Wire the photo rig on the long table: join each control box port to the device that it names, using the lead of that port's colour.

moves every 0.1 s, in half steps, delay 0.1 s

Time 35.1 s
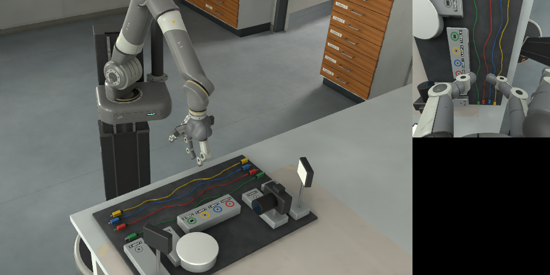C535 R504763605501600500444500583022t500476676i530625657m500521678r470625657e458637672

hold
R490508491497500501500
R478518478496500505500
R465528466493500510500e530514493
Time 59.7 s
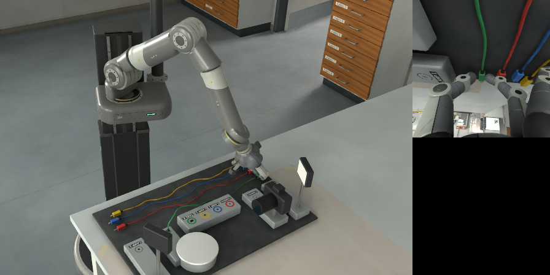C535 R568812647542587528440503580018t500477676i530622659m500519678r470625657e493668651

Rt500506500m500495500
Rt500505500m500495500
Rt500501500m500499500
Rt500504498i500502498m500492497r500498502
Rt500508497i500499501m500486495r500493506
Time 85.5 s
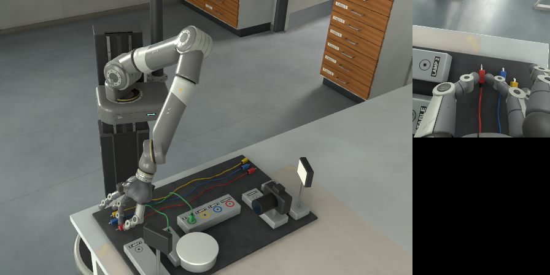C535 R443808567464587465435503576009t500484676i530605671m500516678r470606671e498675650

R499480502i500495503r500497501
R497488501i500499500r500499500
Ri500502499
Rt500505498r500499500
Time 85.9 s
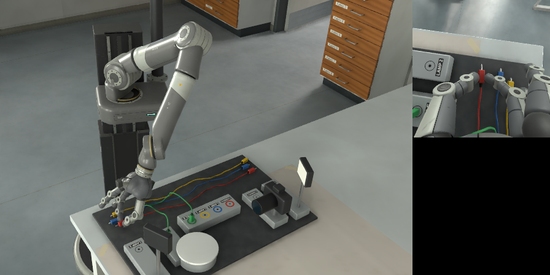C535 R443804568464587465435503576010t500484676i530599674m500517678r470603672e498673652

hold
hold
R506482502499502496500t500509496i500503498m500487495r500503499
R511462504499504491500t500515493i500502499m500478490r500502499
R517442507497504489500t500518492i500499500m500472487r500498501
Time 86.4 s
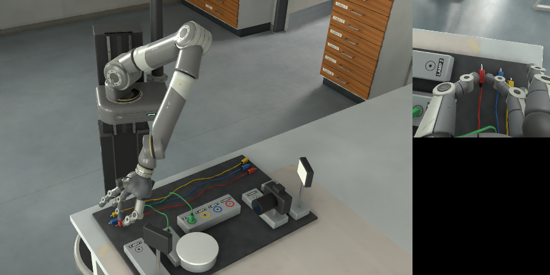C535 R444803568465587465435504576010t500484676i530602673m500517678r470602673e497671653

R523428507497504484500t500518492i500496502r500495503e462434540
R530416510499506479500t500519491i500495502m500470485r500494503e449426549
R536410512500508475500t500523488i500495502m500465481r500495502e444428556
R544422514498510472500t500527486i500495502m500460477e440434550
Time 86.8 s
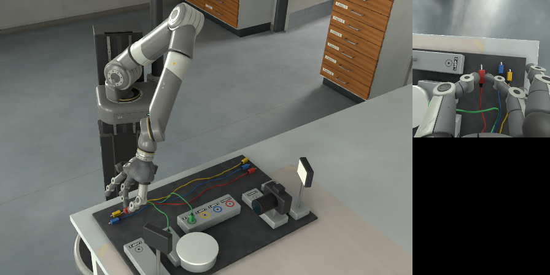C535 R449787569475590465439514578008t500485675i530600674m500516678r470599674e489657662

R551440517500512468500t500530483m500456472r500498501
R551460517502512467500t500533481m500451468
R551474519503512465500t500536478m500447462r500499501
R553484519503512465500t500535478
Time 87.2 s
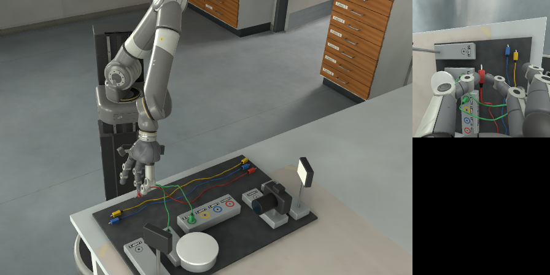C535 R460774573493594466451527583007t500486675i530596676m500516677r470596676e475644671

R555490520505512466500i500499501
R555496520505512466500r500499500
R555498520505512466500
R555498520505510464500
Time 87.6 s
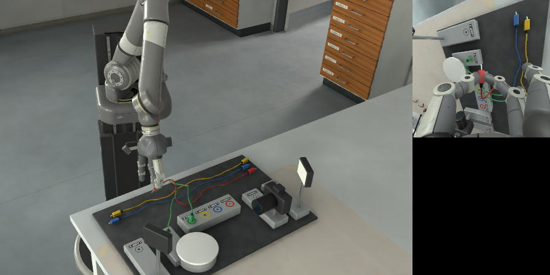C535 R473771578515594468468535588007t500486675i530595676m500516677r470595676e463638671

R556498520507510465500
R556498520509510465500
R558498521509510465500
R560500522509510465500
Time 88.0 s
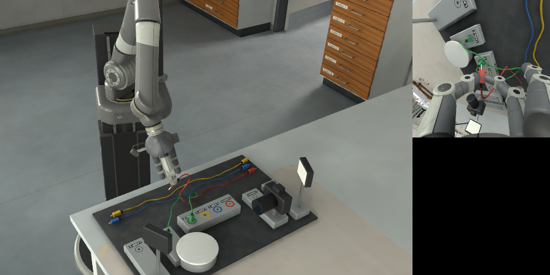C535 R486771582536589471485536592007t500486675i530595676m500516677r470594676e455636669

R560500522511508466500
R560500522513508466500
R560502522515508467500
R562506522515506467500
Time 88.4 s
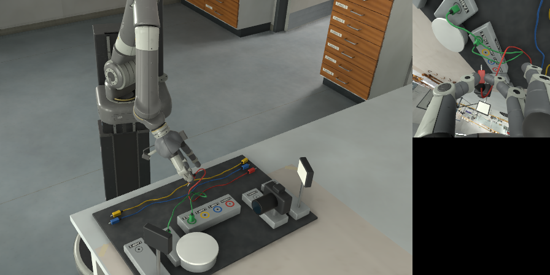C535 R500770587555579474501530595007t500486675i530595676m500516677r470594676e455637665

R564512523515506467500e531524464
R567522520515506467500
R568532518514506469500
R557544512513504473500
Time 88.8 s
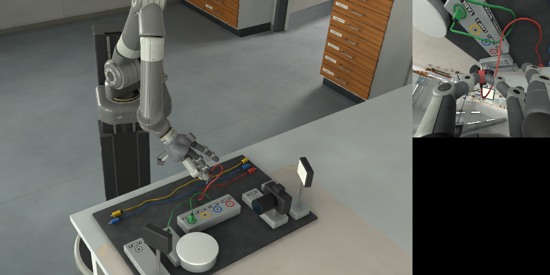C535 R515772593572566479512517598007t500486675i530595677m500516677r470594676e461642658

R548554509511502478500
R538560506509502484500
R532560504506502487500
R527554502506500489500
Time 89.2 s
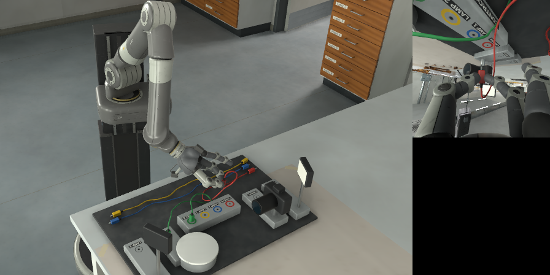C535 R526783595581556482517506598007t500486675i530595677m500516677r470594676e469653645

R520546502505500491500
R515534500504500495500
R510524501501500496500t500531483i500498501m500452469r500498501
R506514502501500496500t500526486i500494502m500458475r500493503
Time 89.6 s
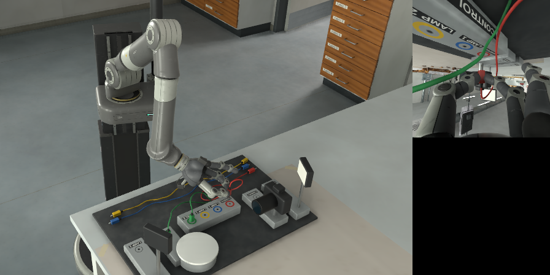C535 R531792595585551484518501598007t500486675i530595677m500516677r470594676e474663636

R504510501t500521490i500493503m500465482r500491503e510512495
Rt500516493i500495502m500473487r500495502
Ri500501500r500501500
Ri500503498r500505498
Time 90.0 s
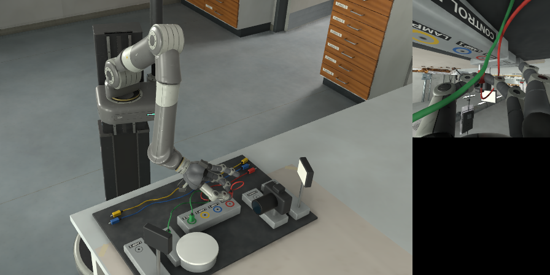C535 R533795595585550484518500598008t500485675i530588679m500516678r470587679e476666634

Ri500504498r500505498
hold
Ri500503499r500503499
R500502500
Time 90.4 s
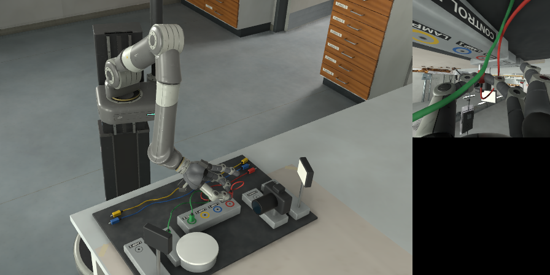C535 R533795595585550484518500598008t500485675i530592677m500516678r470592677e476666634

R499506502504500499500
R497510503506500500500
R497512501
R500510500502500501500
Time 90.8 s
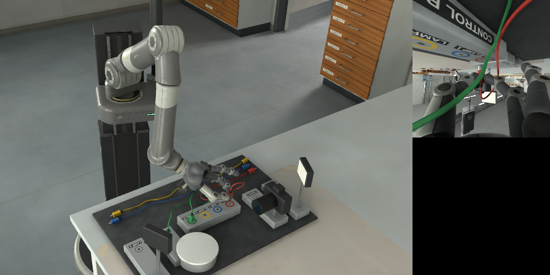C535 R532796595585550486518498598008t500485675i530594677m500516678r470594677e475667633

R500508500
R500508500
R500508500
R500508500
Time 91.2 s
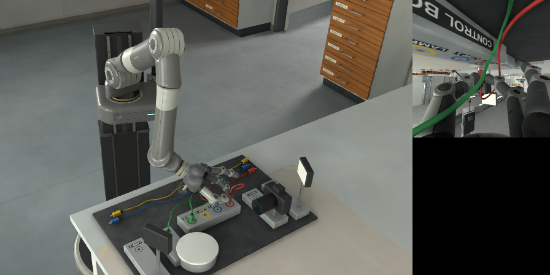C535 R532798595585550486518497598008t500485675i530594677m500516678r470594677e476668632

R499508502
R499506502
R498504499
R500504500t500521490i500501499m500468483
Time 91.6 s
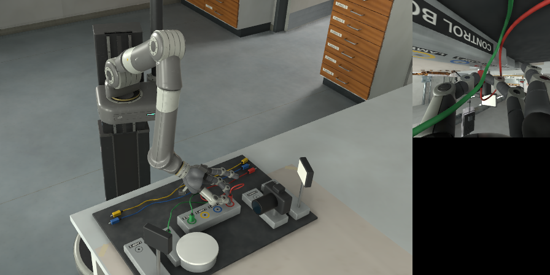C535 R532800595585550486518497598008t500485675i530594677m500516678r470594677e477670631

R500504500t500524487m500462479r500501500
Rt500528485m500458475
Rt500531482m500453470
Rt500534480m500449465
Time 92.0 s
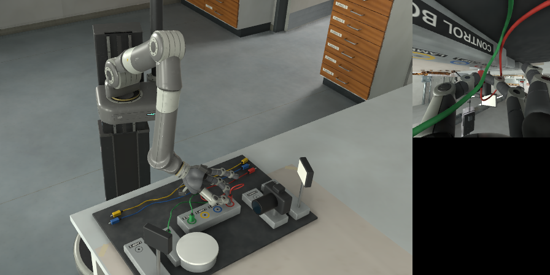C535 R532800595585550486518497598007t500486675i530594676m500516678r470595676e477670631

Rt500535478m500447462
R500506500
R500508500
R500510500
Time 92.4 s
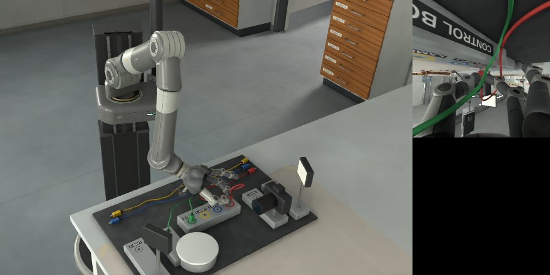C535 R532800595585550486518497598006t500486675i530594676m500516677r470595677e477670630

R500512500
R500514500
R503516499
R503518499
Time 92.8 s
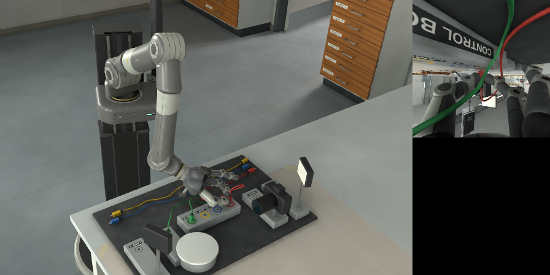C535 R533802595586550486518497598006t500487674i530594676m500516677r470595677e477672630

R502518501
R500516500
hold
hold
hold
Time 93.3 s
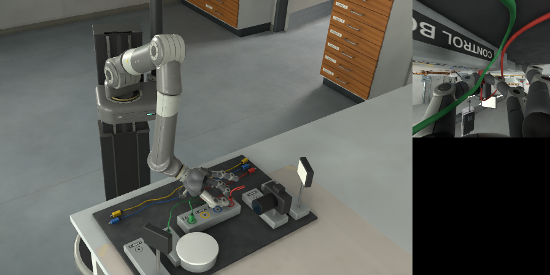C535 R533803595586549486518497598006t500487674i530594676m500516677r470595677e477673629

R500510500
R499504502
R497502501
R497500501
hold
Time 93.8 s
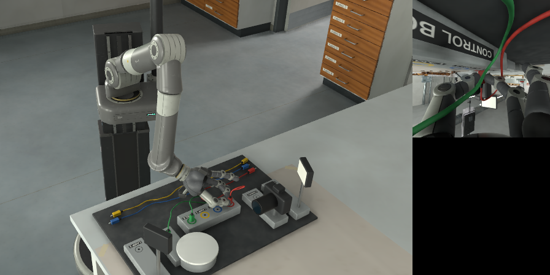C535 R533802595586550486518497598006t500487674i530594676m500516677r470595677e477672629

hold
Rt500518491m500470485
Rt500499500m500499500
Rt500499500m500501500
Rt500498500m500502500
Rt500497500m500503500
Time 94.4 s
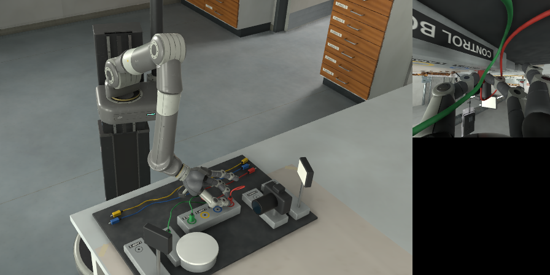C535 R532802595585550486518497598010t500484675i530594676m500518678r470595677e477672629

Rt500493500i500509496m500506500r500508496
Rt500491501i500516492r500517491
Rt500493501i500521488m500503500r500522486
Ri500519488r500519487
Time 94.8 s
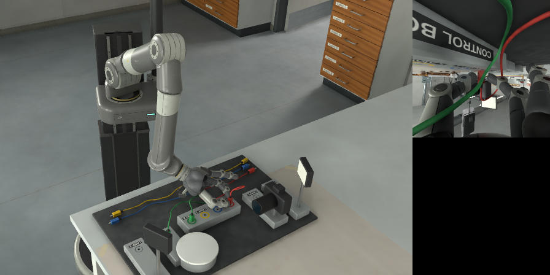C535 R532802595585550486518497598023t500477675i530606671m500523678r470607671e477672629

Ri500514489r500513490
R496498501i500509493r500508493
R491494501r500504496
R480490502i500503498r500503497
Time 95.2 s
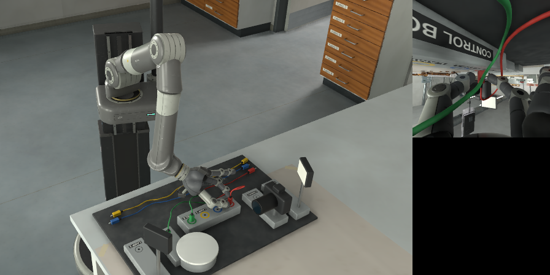C535 R532802596585550486518497598025t500475676i530623658m500524678r470622660e477672629

R469484505r500503497
R460480506r500503497
R455474509r500503497
R451468509r500503497
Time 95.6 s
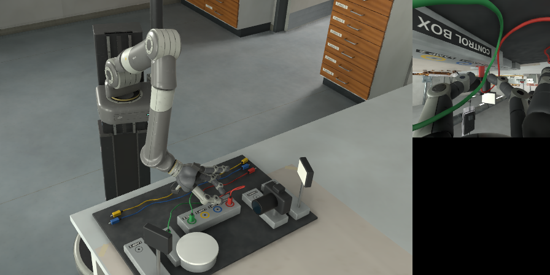C535 R525798597585550486518497598026t500475676i530624657m500524678r470619662e473668630

R449462509r500503497
R455458509e475466519
R467458506r500506494
R480466504
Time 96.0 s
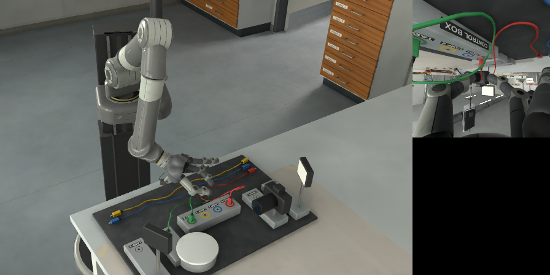C535 R514789599585550486518497598026t500475676i530624657m500524678r470618663e467661633

R487478500
R492488499
hold
R500498500
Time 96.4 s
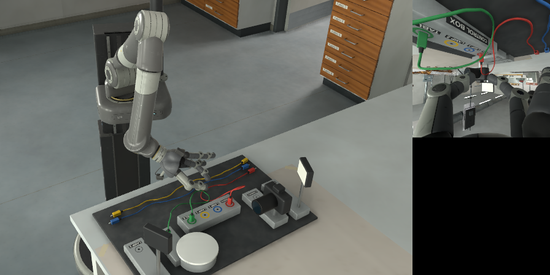C535 R511785599585550486518497598026t500475676i530624657m500524678r470619662e464656636

hold
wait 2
R498488499496500505500t500502500m500496499
R496474501494500511500t500507498i500497502m500489496r500503497
R492460499491498516500t500503499i500499500m500495498r500506495
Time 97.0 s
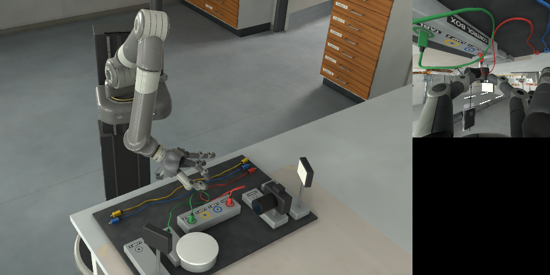C535 R511784599585551485518498598025t500475676i530624657m500523678r470619662e463655638

R490452499488496524500t500508497i500496503m500489496r500503498
R486448498486496529500t500498501i500503498m500505502r500508493
R478448495486496531500r500504497
R470458495486494531500
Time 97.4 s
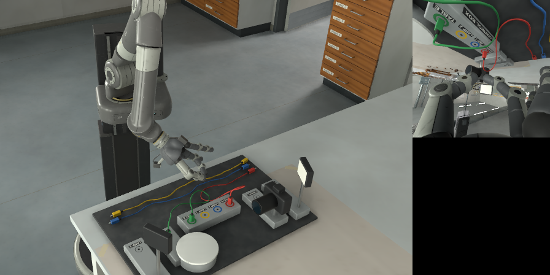C535 R509774598576563482515510598010t500481674i530622659m500514675r470622659e459642655

R463470490488494532500
R458480488489494534500m500501501
R454486487489492534500
R452492487489492534500
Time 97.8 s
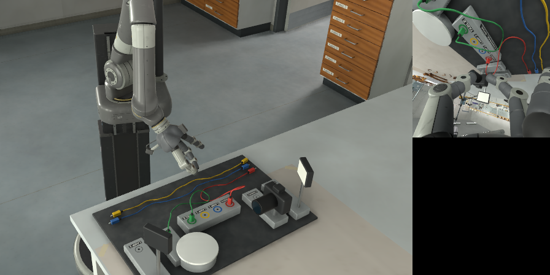C535 R500767596560577478506523597021t500477676i530625657m500521678r470624657e450635670

R448498485489492534500
R445500487489492534500
R445502487491492533500
R444504486493492534500
